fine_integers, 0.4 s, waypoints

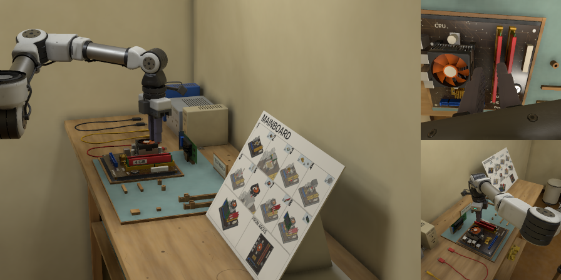R 662 147 108, 0 0 -100, 29 -96 0, 17. Camera 227 -1751 728, 29 91 -31, 95 -30 0
66222,14737,10830,31072,4541,46,1686

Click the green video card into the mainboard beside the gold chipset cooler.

72040,17225,11574,27762,14615,0,2557
